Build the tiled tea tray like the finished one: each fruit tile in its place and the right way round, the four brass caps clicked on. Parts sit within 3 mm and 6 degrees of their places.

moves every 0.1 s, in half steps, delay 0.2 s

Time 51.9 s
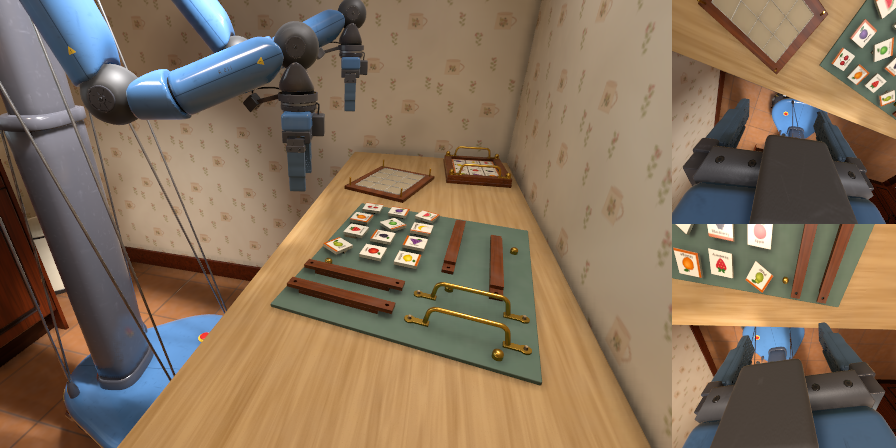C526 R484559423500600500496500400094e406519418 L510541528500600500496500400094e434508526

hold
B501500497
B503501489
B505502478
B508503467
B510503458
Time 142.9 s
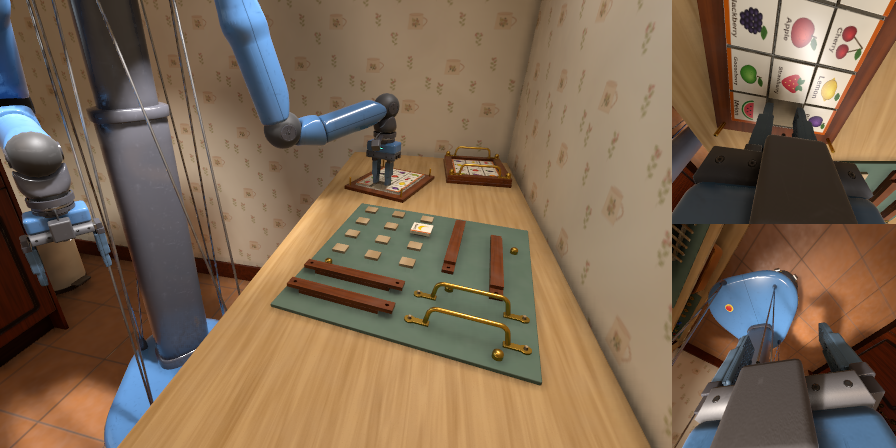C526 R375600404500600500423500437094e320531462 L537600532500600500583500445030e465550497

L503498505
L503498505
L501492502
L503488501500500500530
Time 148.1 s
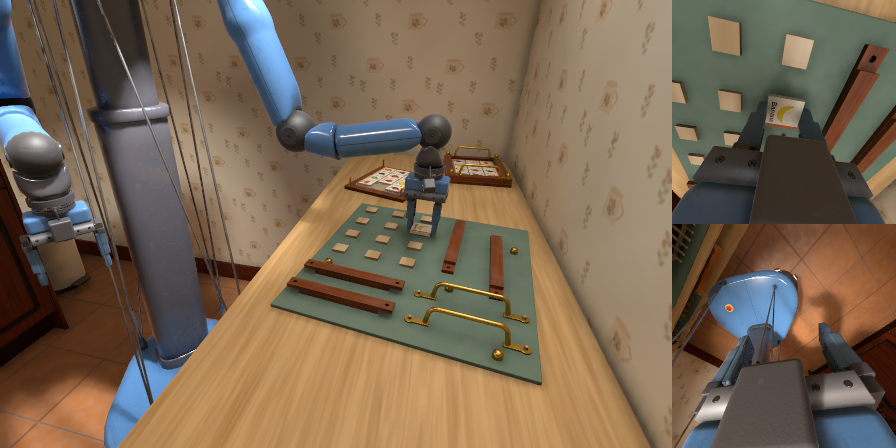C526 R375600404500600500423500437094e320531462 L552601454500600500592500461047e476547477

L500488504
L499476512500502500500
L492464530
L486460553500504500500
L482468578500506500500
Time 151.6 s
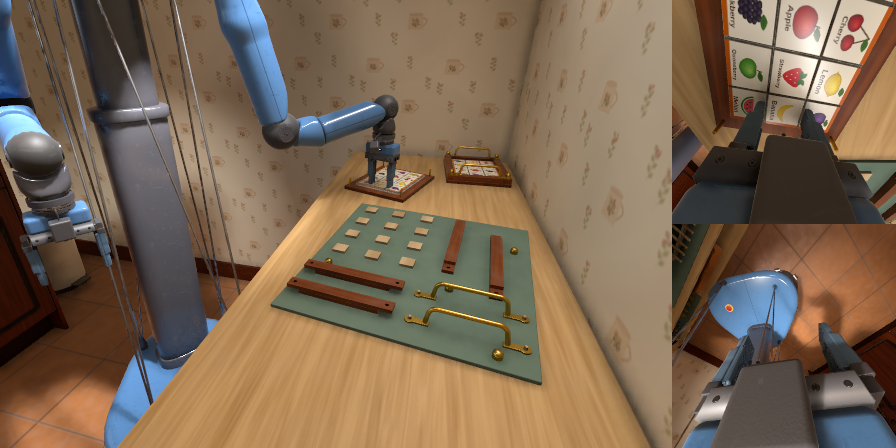C526 R375600404500600500423500437094e320531462 L535600530500600500583500444053e464551496

L522452436500496500497
L534460413500496500500
L539472397500496500500
L542478389500494500500
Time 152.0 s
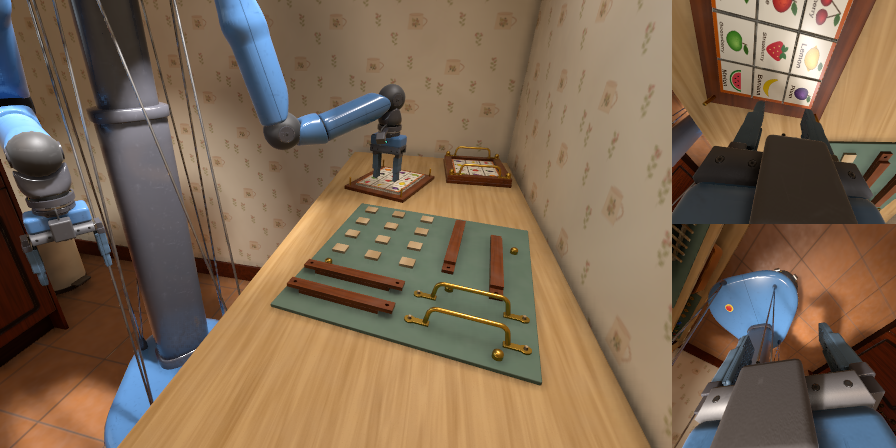C526 R375600404500600500423500437094e320531462 L539591520500600500584500446053e465550495

L541482387497494499500
L543482386497494499489
L543482386498494501487
L543480386500494500500
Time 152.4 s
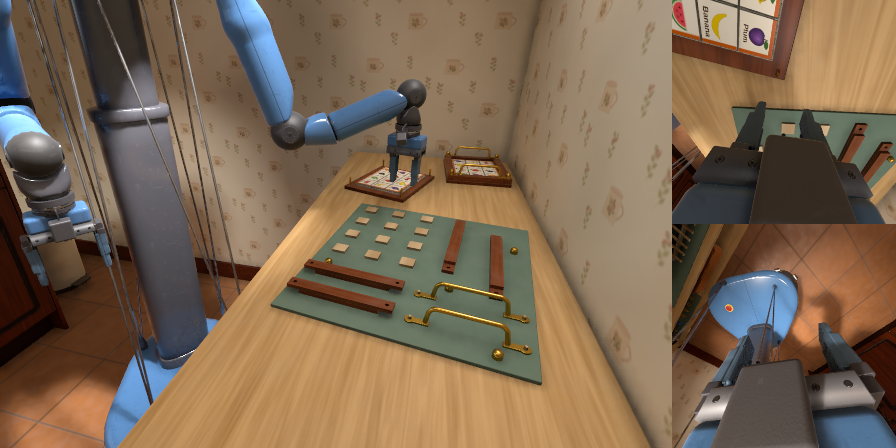C526 R375600404500600500423500437094e320531462 L548587496500600500586500449043e471549490

L541480387499494498500
L541482387497494499500
L541482387498494501500
L541480387500494500500
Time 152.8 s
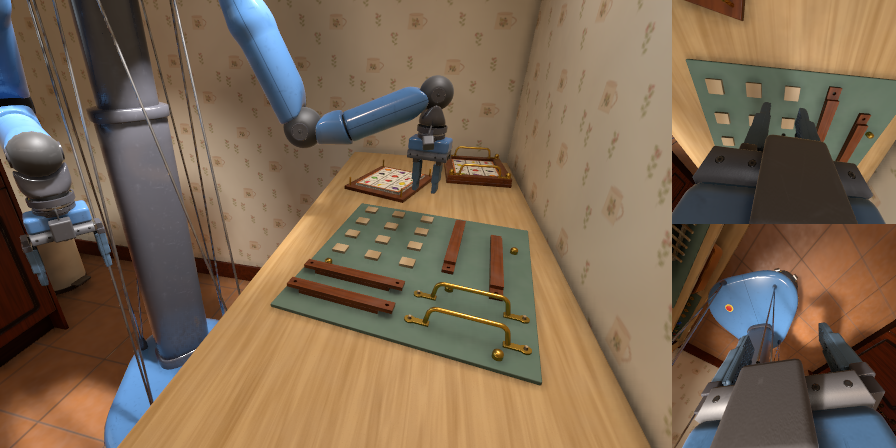C526 R375600404500600500423500437094e320531462 L558583471500600500588500453037e480546483

L543480386499494498500
L543482386499494498500
L542480389497494499500
L542480389497494499500
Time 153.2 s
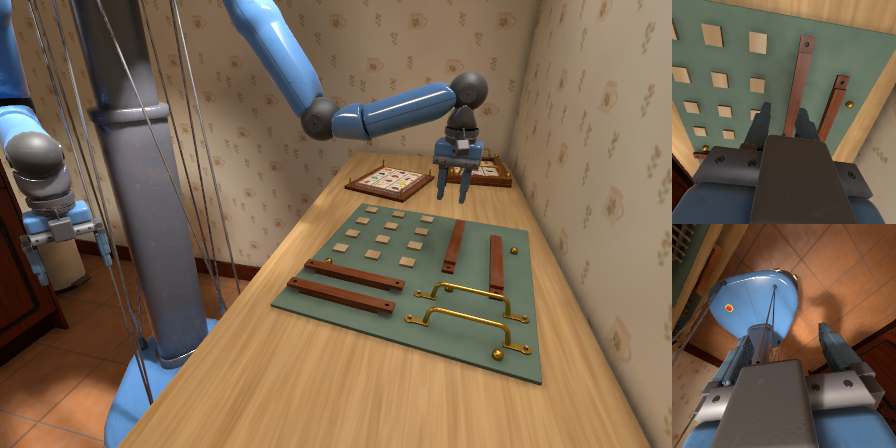C526 R375600404500600500423500437094e320531462 L567579446500600501591501458037e492539472

L542480389499494498500
L537482398500494500500
L533484411
L524488440499498498500
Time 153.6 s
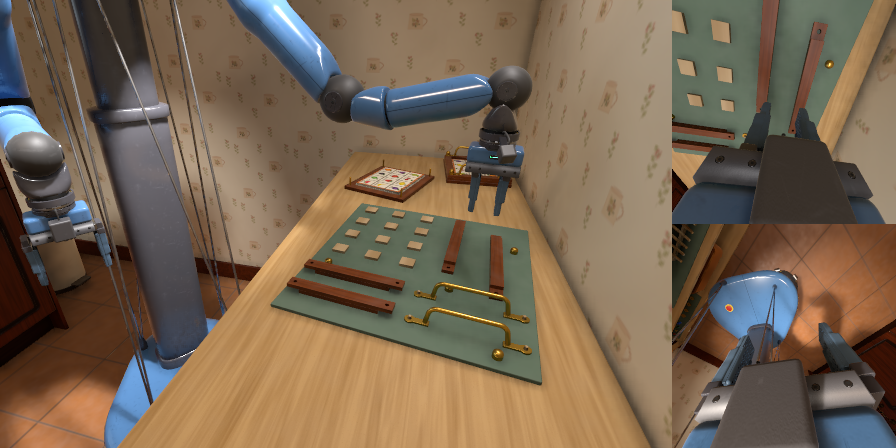C526 R375600404500600500423500437094e320531462 L576575421500600501592500462037e503526458

L515492466499498498500
L506498486
hold
hold
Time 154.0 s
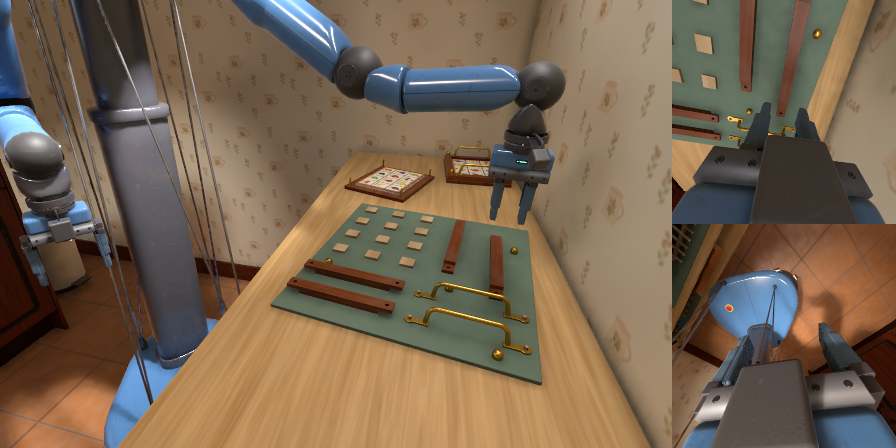C526 R375600404500600500423500437094e320531462 L580572409500600501593501464037e511512449

hold
hold
R500508500e503510501 L501508502e499512503
R500524500e503526501 L501524502e499526503
R500540500e500538500 L500540500e500540500
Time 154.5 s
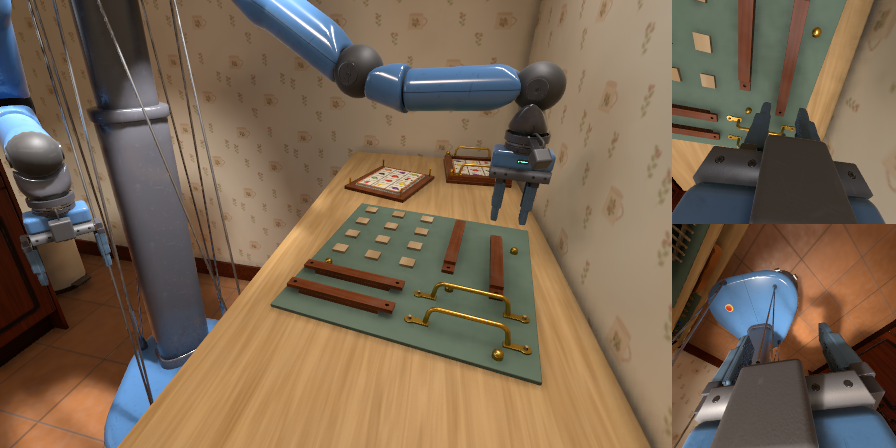C526 R375600404500600500423500437094e320531462 L580573409500600500593500464037e511511449

R500550500e500544500 L500550500e500544500
R500552500e502544499 L500552500e500544500
R500546500e502542499 L500548500e500542500
R500542500e500542500 L500540500e500542500
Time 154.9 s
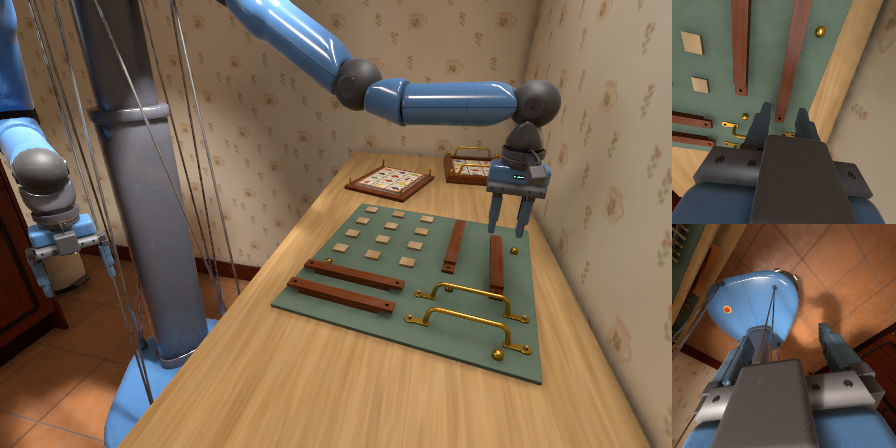C526 R375608404500600500423500437094e321539462 L580581409500600500593500464037e511519449

R500538500e500542500 L500536500e500544500
R500528500e498542501 L500528500e498544501
R500512500 L500514500
R498502501
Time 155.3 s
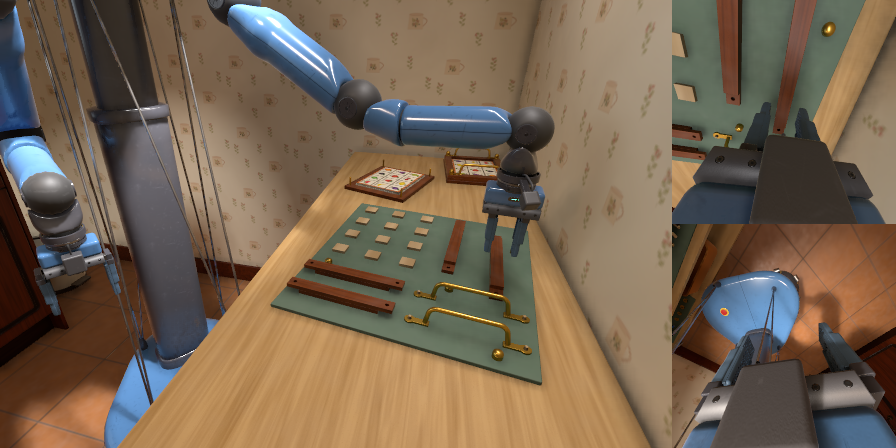C526 R375618404500600500423500437094e321548462 L580591409500600500593500464037e511528449

hold
hold
hold
L500514500
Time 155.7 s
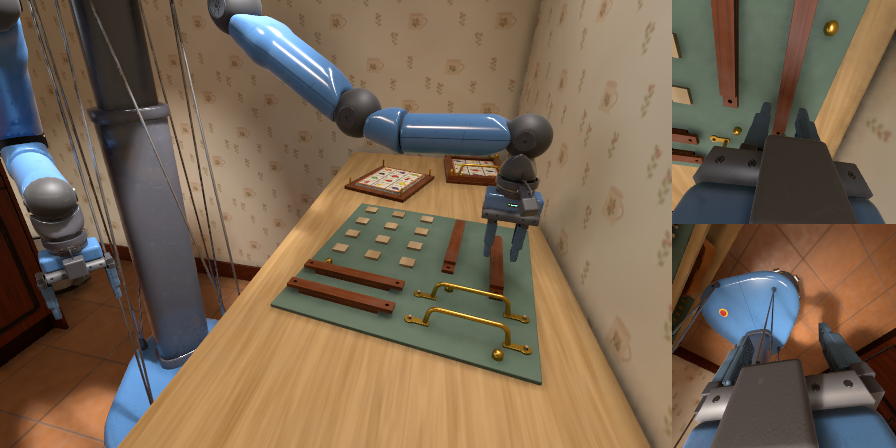C526 R375619404500600500423500437094e321551462 L580592409500600500593500464037e511531449

L502528499
L502536499
L501534502
L499526503
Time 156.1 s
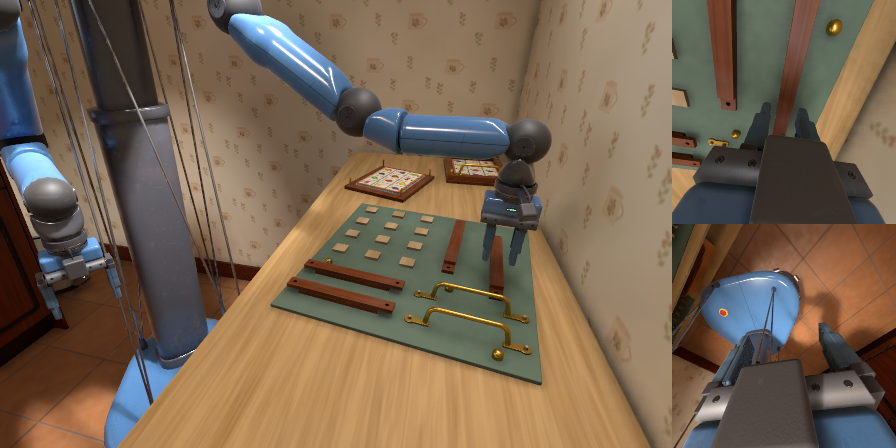C526 R375619404500600500423500437094e321551462 L580595409500600500593500464037e511531449

L500516500
hold
hold
hold
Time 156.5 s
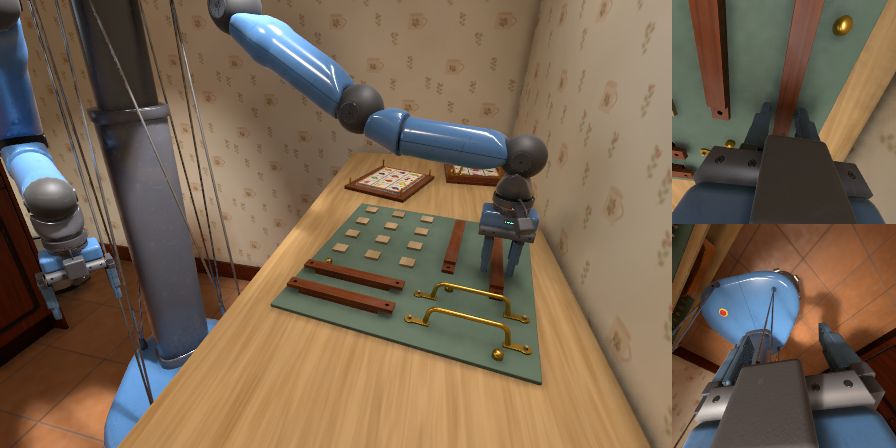C526 R375619404500600500423500437094e321551462 L581601409500600500593500464037e512529448

L500500500500500500476
hold
hold
hold
hold
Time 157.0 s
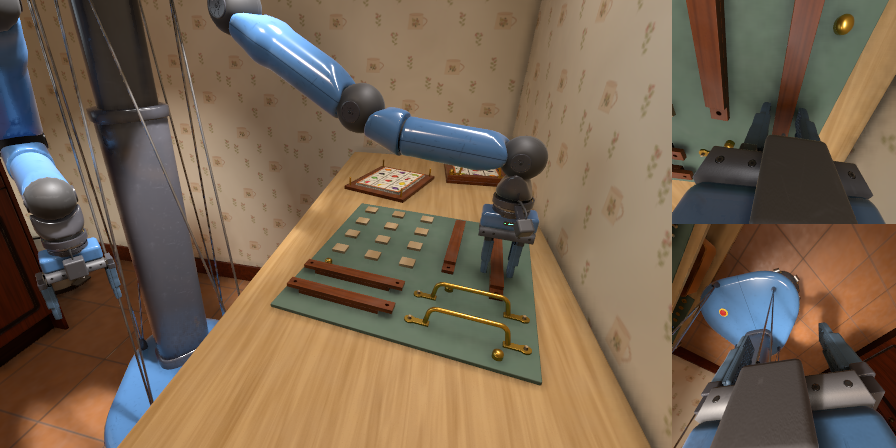C526 R375619404500600500423500437094e321551462 L581602409500600500593500464033e512529448

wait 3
R500496500 L498496501
R500484500e499486498 L498484501e497492504
R500470500e499470498 L500470500e498470501
R500456500e500460500 L500454500e500462500
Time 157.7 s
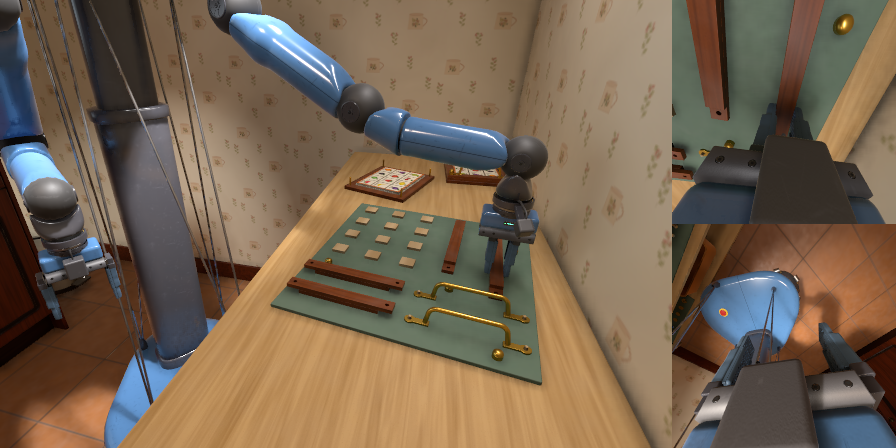C526 R375619404500600500423500437094e321551462 L581601409500600500593500464023e512529448

R500450500e500460500 L498448501e496466502
R500456500e500460500 L498454501e498464501
R500460500e500460500 L500460500e500462500
R500464500e500462500 L500464500e500462500
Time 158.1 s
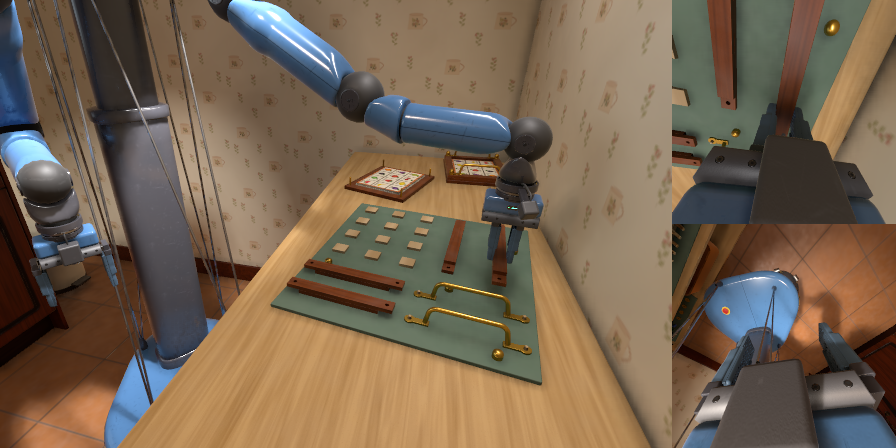C526 R375610404500600500423500437094e320543462 L581592409500600500593500464023e512522448

R500464500e500462500 L500464500e500462500
R498464501e500462500 L500464500e500462500
R498464501e500462500 L500462500e500464500
R500466500e502464499 L500466500e500464500
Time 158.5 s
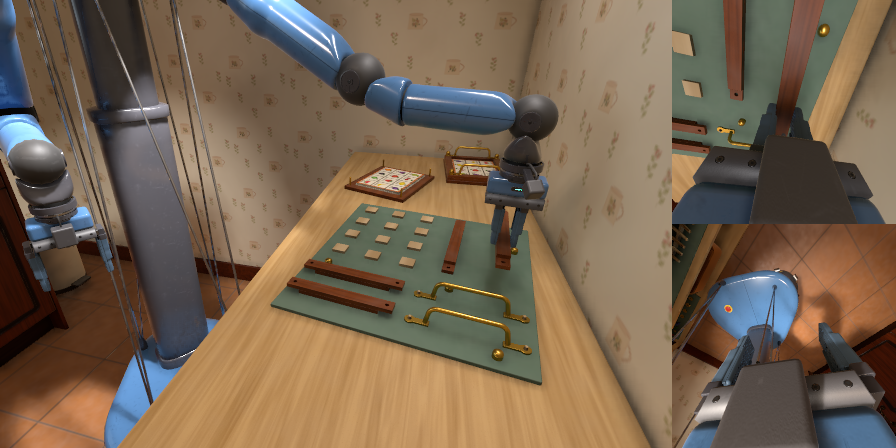C526 R375602404500600500423500437094e320535462 L581584409500600500593500464023e512514448

R500476500e501464497 L500476500e500460500
R500490500e501478497 L500488500e500476500
Re502494499 Le500494500
hold
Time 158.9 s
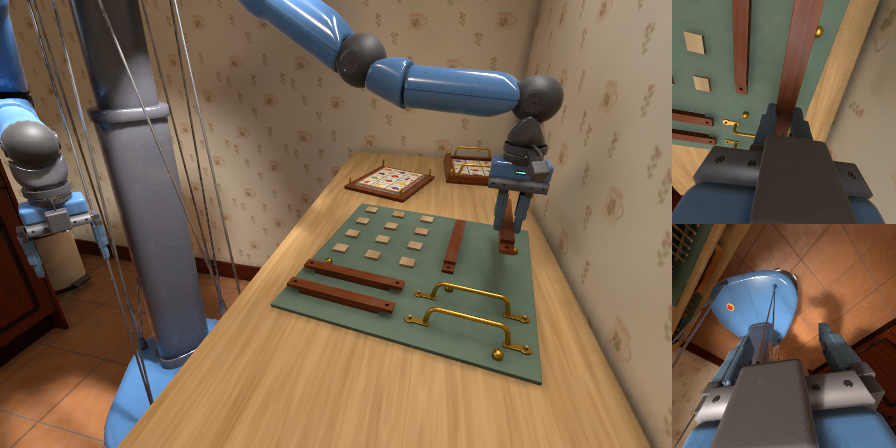C526 R375595404500600500423500437094e320527462 L581577409500600500593500464023e512505448

L500498500
hold
L500498504
L496500515
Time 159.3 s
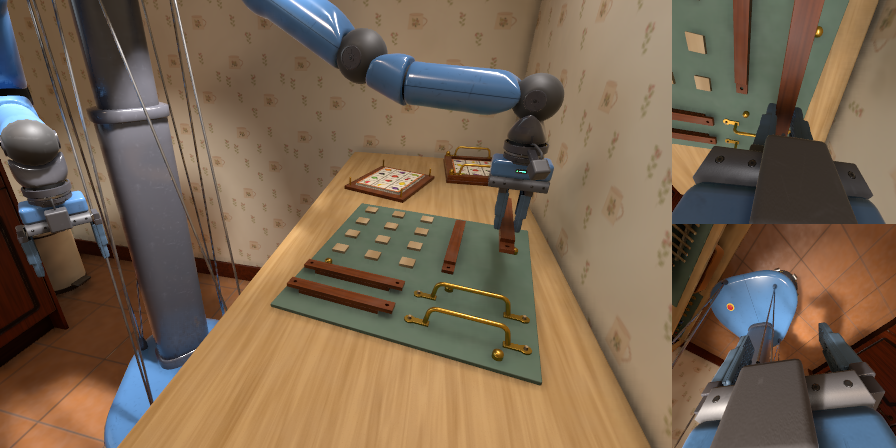C526 R375595404500600500423500437094e321526462 L581577409500600500593500464023e512505448

L493502532
L489508561500504500500
L484510587500506500500
L480512607500506500500
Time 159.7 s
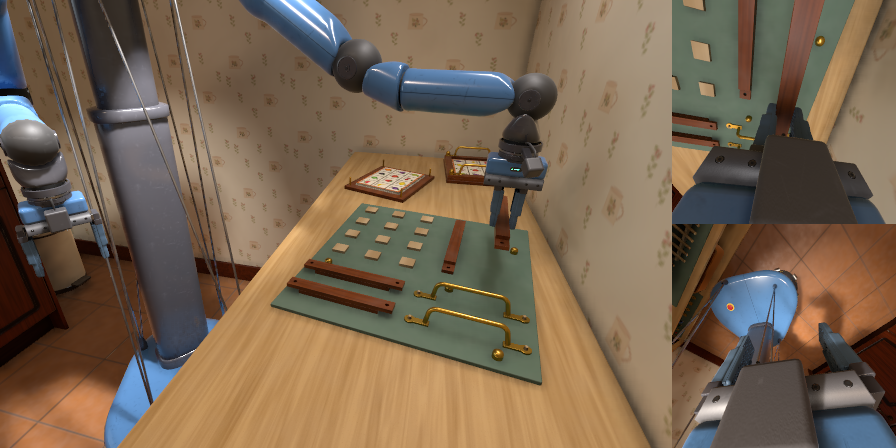C526 R375595404500600500423500437094e320526462 L580577414500600500593500463023e510509451

L478512615500506500500
L477512618500506500500
L477512618501506502500
L479514617503506501500
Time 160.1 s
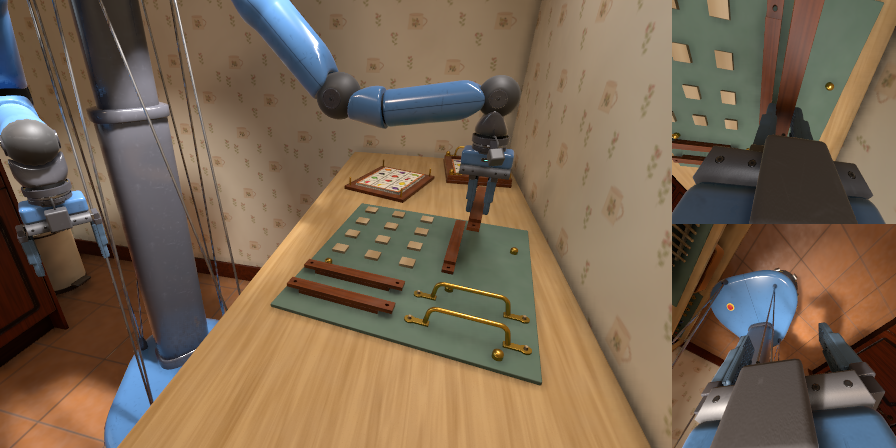C526 R375595404500600500423500437094e321526462 L575580438500600499591499459023e502525464

L479514617502506499500
L479514617500506500500
L479512617501506502500
L479512619503506501500
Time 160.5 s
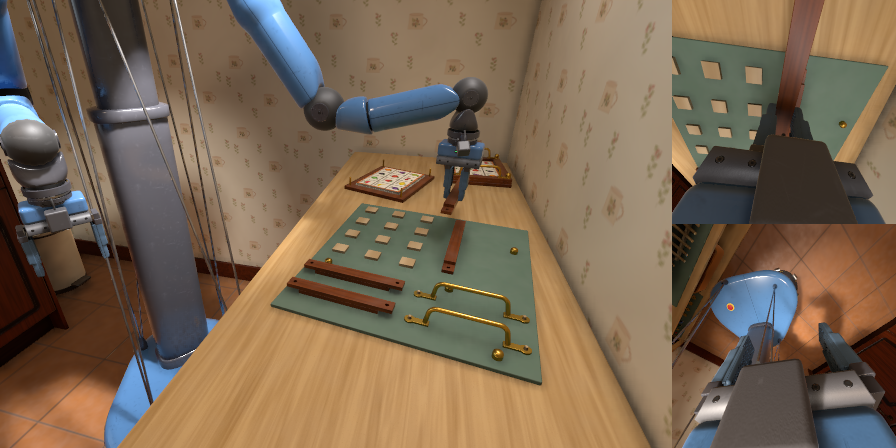C526 R375595404500600500423500437094e321526462 L570583464501600500589499455023e493534477

L479514617502508499500
L477514618500508500500
L479512617500506500500
L478512615502506499500
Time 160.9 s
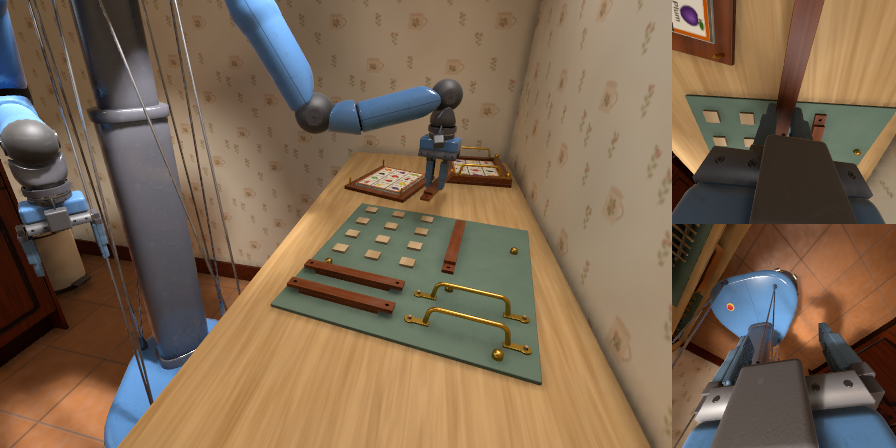C526 R375595404500600500423500437094e321526462 L566586490500600500586500450023e487538487

L479512614502506499500
L481516603503504501500
L485516585503504501500
L489514556
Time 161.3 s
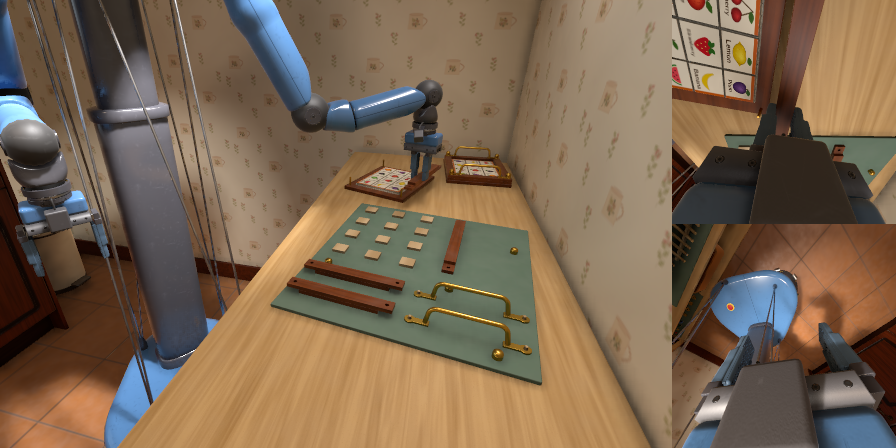C526 R375595404500600500423500437094e321526462 L561589515500600499584499446023e484539495

L494508529500502500500
L498504510
hold
hold
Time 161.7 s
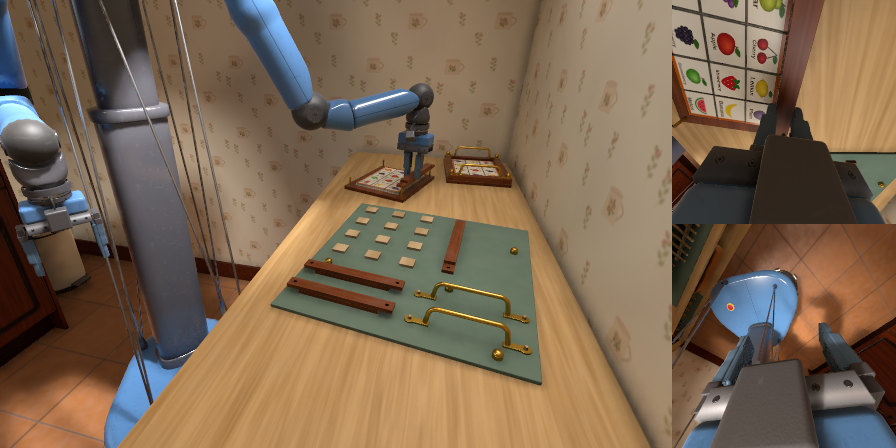C526 R375595404500600500423500437094e321526462 L559592526500600500583500444023e483539500

hold
hold
L500502500
L500508500
L500514500
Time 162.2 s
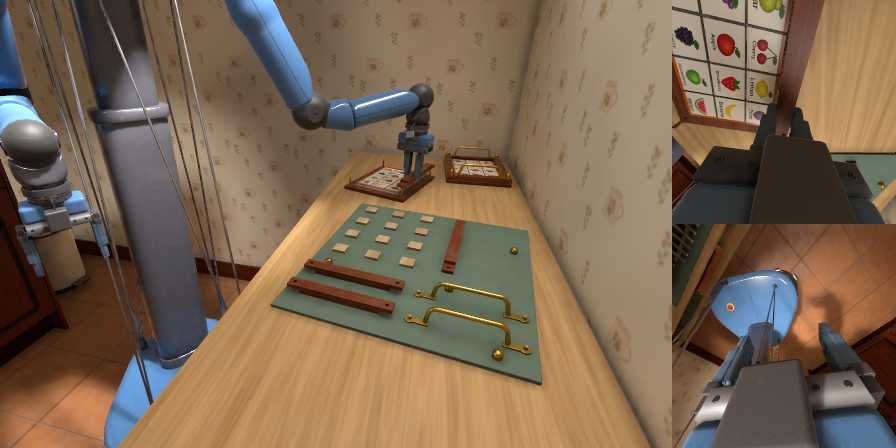C526 R375595404500600500423500437094e320526462 L559592526500600500583500444023e483539500

L500518500
hold
L500502500
hold
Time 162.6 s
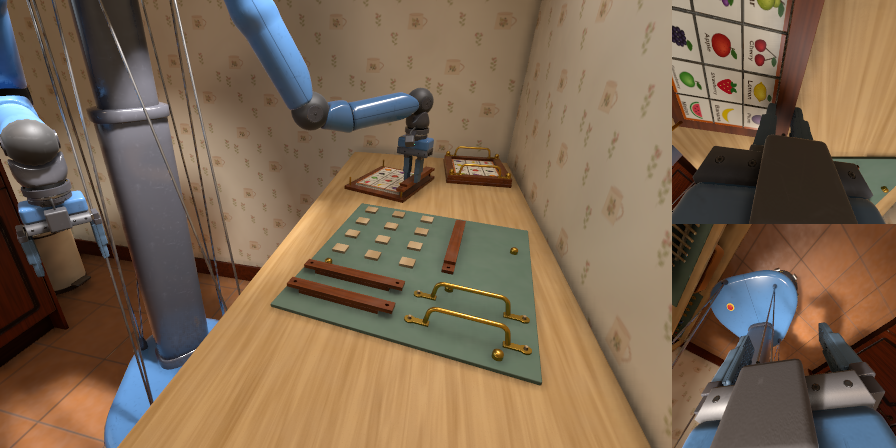C526 R375595404500600500423500437094e320526462 L559596525500600500583500444023e483539500

hold
L500506500
L500514500
L502518499
L502518499
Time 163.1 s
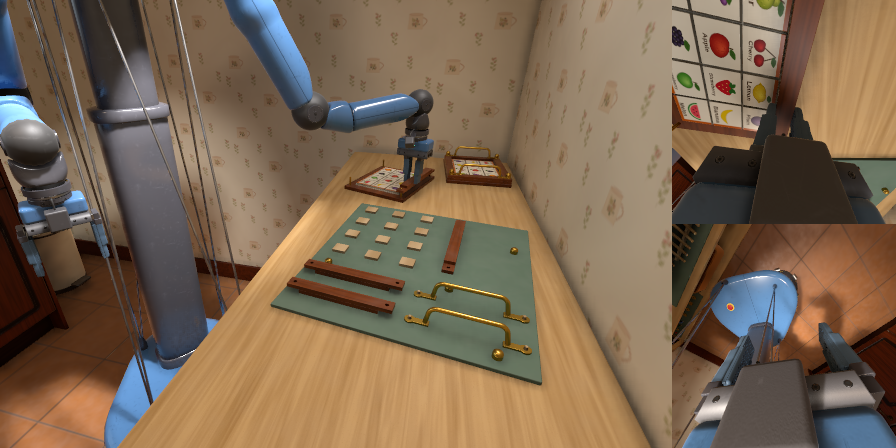C526 R375595404500600500423500437094e320526462 L559597525500600500583500444023e483539500

L500512500
L500508500502500499510
L500504500502500499508
hold
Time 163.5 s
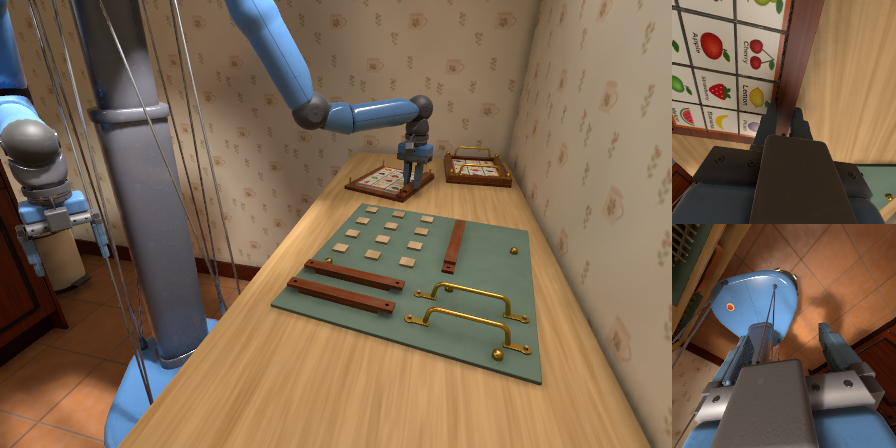C526 R375595404500600500423500437094e320526462 L559600526500600500583500444023e484539500

hold
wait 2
L500490496
L500478487
L503466465500498500500
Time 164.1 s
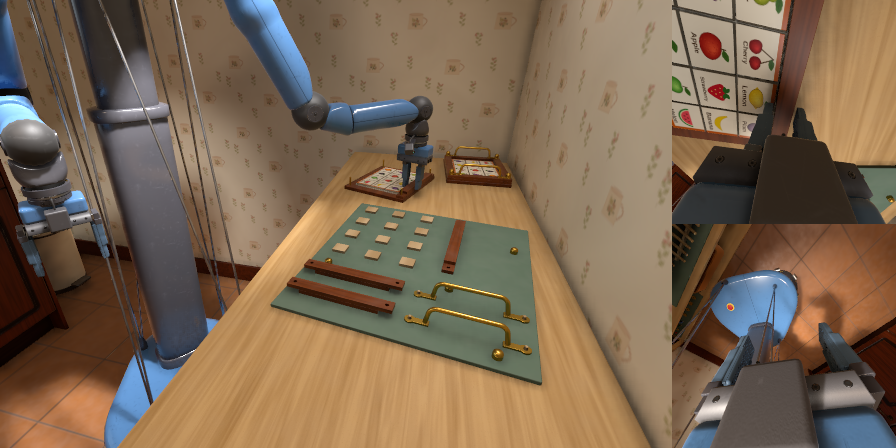C526 R375595404500600500423500437094e320526462 L559600525500600501583500444031e483539500

L503462441498496501500
L504472416498494501500
L504488398500494500503
L507496390500494500500
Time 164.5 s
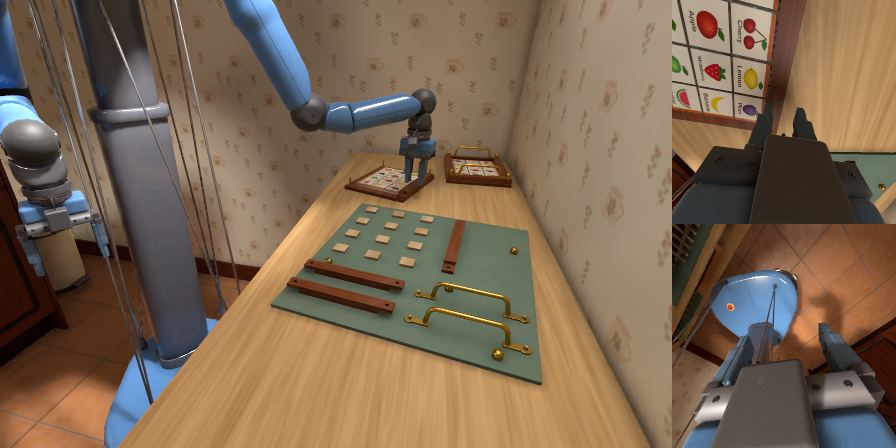C526 R375595404500600500423500437094e320526462 L560594518500600500584500445031e483539497

L508498387500494500505
L505500386500494500500
L505500386498494501500
L506500388497494499500
